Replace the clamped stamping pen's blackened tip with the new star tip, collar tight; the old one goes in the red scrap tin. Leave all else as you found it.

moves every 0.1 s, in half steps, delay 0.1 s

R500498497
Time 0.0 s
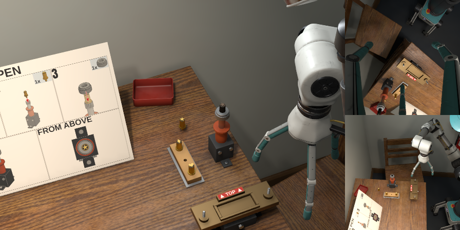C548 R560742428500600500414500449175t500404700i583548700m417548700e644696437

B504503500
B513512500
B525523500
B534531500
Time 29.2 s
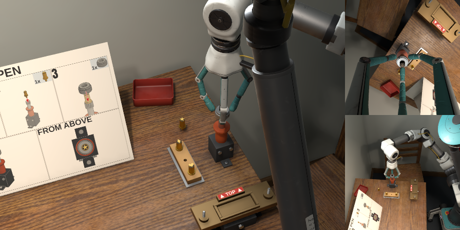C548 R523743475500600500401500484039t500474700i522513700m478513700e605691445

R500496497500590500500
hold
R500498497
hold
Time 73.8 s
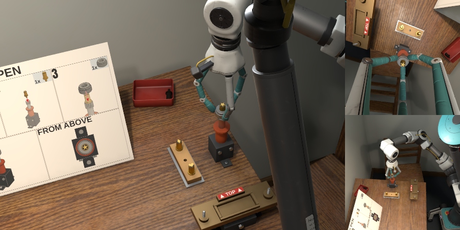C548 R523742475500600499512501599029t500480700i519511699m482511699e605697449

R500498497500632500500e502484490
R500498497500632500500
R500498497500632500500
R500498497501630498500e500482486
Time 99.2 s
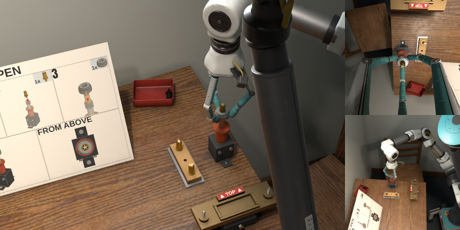C548 R523745475500600500401500514029t500480699i518511700m482511699e606690444

R500498497500498500500t500502499i497498499m503498499
R500498497500488500500t500499500i501500500m499500500
R500498497500452500500t500499500i501501500m499501500
R500496497500412500500t500498500i501501500m498501500
R500498497500384500500t500497500i502501500m498501500
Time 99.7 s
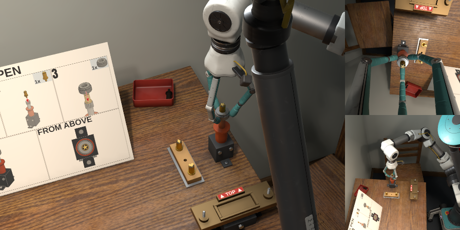C548 R523744475500600500402500480034t500477699i520512700m480512699e606692445

R500498497500372500500m498501500e497524518
R500498497502370501500i502501500
R498496496502368501500
R498498496500370500500
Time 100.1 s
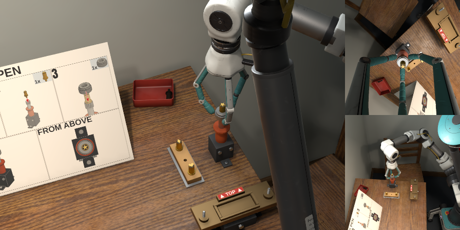C548 R523744475500600500445500416038t500475699i522513700m479512700e606695448

R500498497501370498500t500499500e494522515
R500498497501370498500
R501496496502368501500
R500498497500368500500
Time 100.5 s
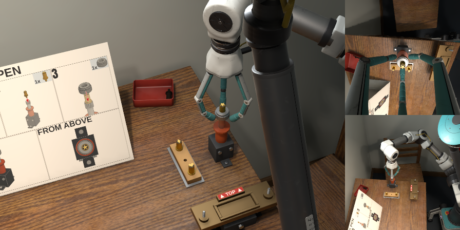C548 R523744475500600500521500402038t500474699i522513700m478512700e605699450

R500498497500370500500e495522514
R500498497500370500500
R498496496500370500500
R500498497500370500500e496516509
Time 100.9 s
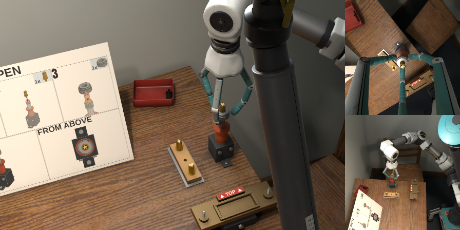C548 R523744475500600500579500438038t500474699i522513700m478512700e604702452

R500498497500368500500
R500496497502368501500
R501496496502368501500e499516509
R500498497500370500500e500506503
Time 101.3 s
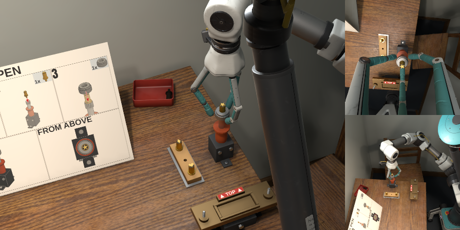C548 R523744475500600500599500513038t500474699i522513700m478512700e604704454

R500498497500378500500
R498496496500414500500
R498498496500454500500
hold
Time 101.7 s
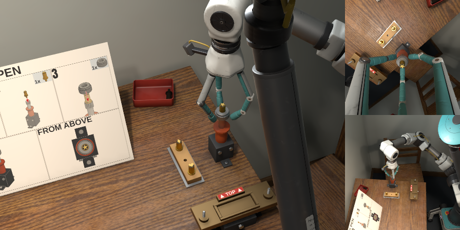C548 R523745475500600500576500564038t500474699i522513700m478512700e603705454

hold
hold
R500498497500502500500t500503500i497498500m502499500
Rt500505500i495497500m504497500
R500498497500504500500i495497500m504497500
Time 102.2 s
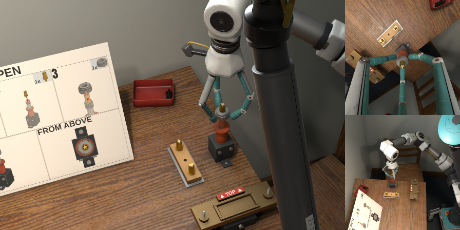C548 R523745475500600500576500565035t500476699i521512700m479512700e603705454

R500498497500504500500t500505500i495497500m504497500e500500500
R500498497500508500500t500503499i495497498m505498498e500494497
R500498497500518500500t500510497i487493495m513493495e502494497
R500498497500554500500t500516495i480489492m520489492
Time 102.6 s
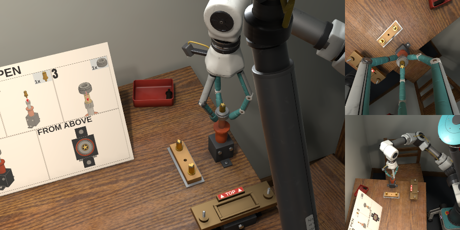C548 R523745475500600499579500561029t500479699i518510700m482511699e604704453

R500496497500592500500t500517495i479488492m521487492
R500496497501618498500t500516495i479489492
R500496497501628498500
R500496497500630500500m519487492e501484491
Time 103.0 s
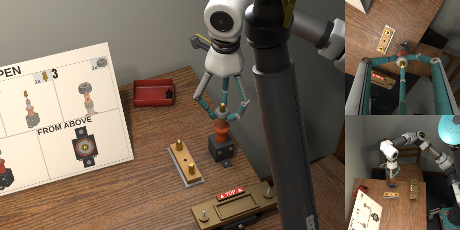C548 R523745475500600500600500504028t500480699i518509699m483511699e604702452

R500496497500632500500i478490492m519486492
R500496497500632500500
R500498497500630500500
R500496497500630500500
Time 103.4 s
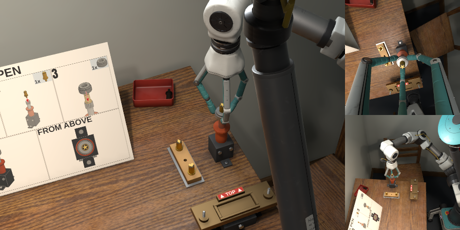C548 R523745475500600500573500431028t500480699i517510699m483511699e605699450

R500496497501630498500e501482488
R500496497501632498500
R500496497501632498500
R500498497500632500500e501484488
